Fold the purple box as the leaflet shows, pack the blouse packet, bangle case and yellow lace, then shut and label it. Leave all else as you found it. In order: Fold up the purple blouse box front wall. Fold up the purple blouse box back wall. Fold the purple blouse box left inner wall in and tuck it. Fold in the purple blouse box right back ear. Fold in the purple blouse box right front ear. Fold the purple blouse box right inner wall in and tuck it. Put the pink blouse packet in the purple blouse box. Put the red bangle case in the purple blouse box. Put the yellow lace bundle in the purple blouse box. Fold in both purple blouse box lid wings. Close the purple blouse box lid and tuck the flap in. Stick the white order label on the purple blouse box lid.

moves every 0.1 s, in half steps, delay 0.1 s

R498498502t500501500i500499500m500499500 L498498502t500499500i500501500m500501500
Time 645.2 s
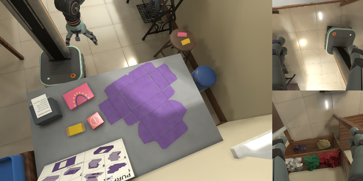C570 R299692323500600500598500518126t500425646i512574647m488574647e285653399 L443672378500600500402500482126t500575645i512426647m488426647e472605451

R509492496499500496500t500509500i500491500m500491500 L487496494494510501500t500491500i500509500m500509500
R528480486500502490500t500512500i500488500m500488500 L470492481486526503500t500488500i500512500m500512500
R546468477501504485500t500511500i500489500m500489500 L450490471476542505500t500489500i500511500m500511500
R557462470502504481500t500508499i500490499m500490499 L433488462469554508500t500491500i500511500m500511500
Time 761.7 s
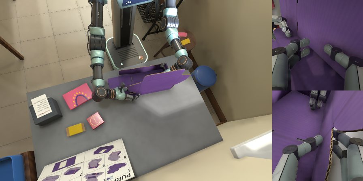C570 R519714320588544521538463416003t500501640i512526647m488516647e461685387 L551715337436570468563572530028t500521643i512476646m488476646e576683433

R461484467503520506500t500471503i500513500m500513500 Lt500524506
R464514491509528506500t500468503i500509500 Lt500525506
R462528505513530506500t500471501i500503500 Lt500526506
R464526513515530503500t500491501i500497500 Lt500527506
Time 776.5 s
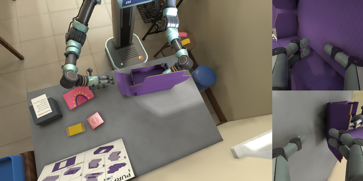C570 R481708332577561518560421515047t500467646i512531647m488531647e429688398 L552715337436569467562572530030t500523644i512476646m488476646e576683433

R559478511
R561456510
R563454512
R576466516
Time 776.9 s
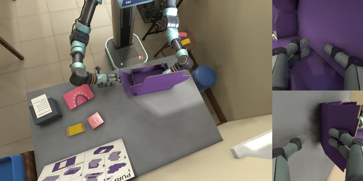C570 R493703335577562518560421515047t500467646i512531647m488531647e433691399 L552715337436569467562572530030t500523644i512476646m488476646e576683433

R587480516500500502500t500501500
R578494515
R563502512502500500500
R549506509500500502500t500505499i500497500m500497500
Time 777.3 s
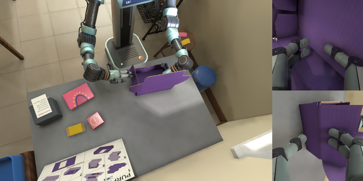C570 R509699339576562518561422515046t500468646i512531646m488531647e443695397 L552715337436569467562572530030t500523644i512476646m488476646e576683433

R542508506497500507500t500507498i500495499m500495499 Lt500534502
R538516505493500518500t500501499i500500501m500500501
R532520506489500527500t500497501i500503501m500503501
R525518505487502527500t500496501i500505502m500505501
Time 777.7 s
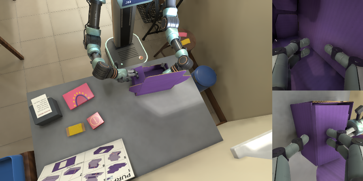C570 R517701341571569515567428517038t500472645i512526646m488528646e451698398 L552715337436569467562572530030t500523644i512476646m488476646e576683433

R517516503488502523500i500505501m500502500
R510514500490500522500
R510514500490500522500
R510512500481498518500 Lt500534503
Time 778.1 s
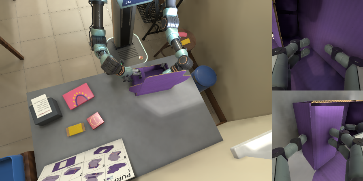C570 R520704342558581508578442523046t500469646i512532647m488530647e460700398 L552715337435569467562572530030t500523643i512476646m488476646e576683433

R510512498472492516500i500499500
R509512496470490514500
R509512494468488514500t500499500i500499500m500502500
R509512492469484516500
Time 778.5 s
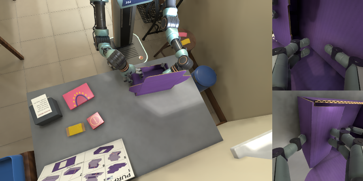C570 R521706341549587493582457537047t500467646i512533647m488530647e466703401 L552715337435569467562572530030t500523644i512476646m488476646e576683433

R508514490469478520500
R506514491470474524500
R506512491472474526500t500499500i500500499m500502500
R506512491474476525500i500499500
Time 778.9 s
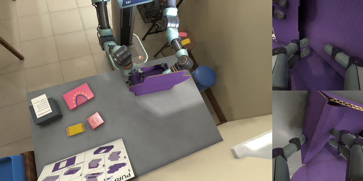C570 R522708340537591480579480558049t500466646i512534647m488532647e474706405 L552715337435569467562572530030t500523644i512476646m488476646e576683433

R504512491476478525500i500499500m500501500 Lt500533504
R504510491478476525500
R504510489481476526500
R501510485477470529500
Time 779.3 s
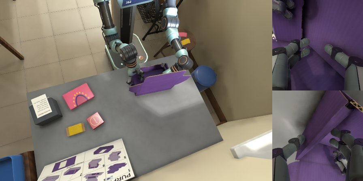C570 R522709338525592470568505573052t500464646i512535647m488533647e482707410 L552715337435569467562572530030t500523644i512476646m488476646e576683433

R499510484475462529500m500501500
R497506484479464527500t500501499
R497502484482468524500i500496500
R497500484488470521500
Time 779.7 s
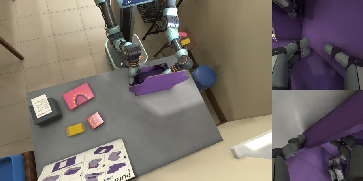C570 R521710335516590460545530584055t500464645i512538647m488534647e488708414 L552715337435569467562572530030t500523644i512476646m488476646e576683433

R495502487494472522500t500505499i500493499m500497499
R493502487496476521500t500515498i500485498m500490498
R496500489496476521500t500526494i500476496m500482496
R498500490t500532489i500469494m500478494
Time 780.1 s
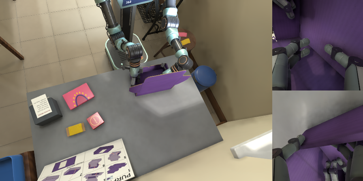C570 R520709333511590458527538588053t500466645i512543647m488529646e491707414 L552715337436569467562572530030t500523644i512476646m488476646e576683433

R501502494499490506500t500526492i500472495m500487497
R504502499t500517495i500477496m500499500
Rt500509498i500482498m500509503
R504502499496492503500t500507498i500484498m500511503
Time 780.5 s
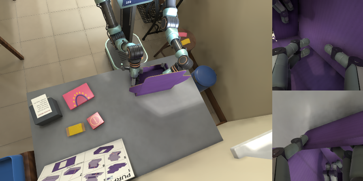C570 R520709333509590458524539589039t500471644i512540647m488515642e491706413 L552715337436569467562572530030t500523644i512476646m488476646e576684433

R504496497487492505500t500505499i500486499m500510503
R505490495476490505500t500499500i500492499m500511502
R506486497473488505500t500494501i500496500m500513502
R506484499476488505500t500495500i500495500
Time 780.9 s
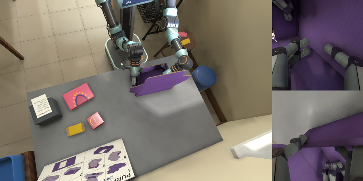C570 R520708332509586449521548585049t500467645i512540647m488527646e492708417 L552715336436569466562572530030t500523644i512476646m488476646e576684433

R508484500483484505500t500496500i500493500
R510486500487482507500t500500499i500494500m500502500
R508498500495484507500t500501500
R506502497499486504500i500495500m500499500
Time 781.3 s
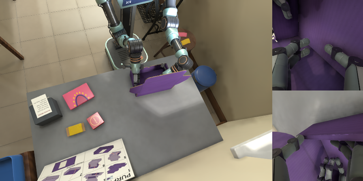C570 R522705333512580441512558581057t500463645i512539647m488535647e495710423 L552715336436569466562572530030t500523644i512476646m488476646e576684433

R503504495501492504500t500501500i500499500
R502508498505498505500t500506499i500495499m500495499
R502516498509500506500
R500526498516500507500t500506499
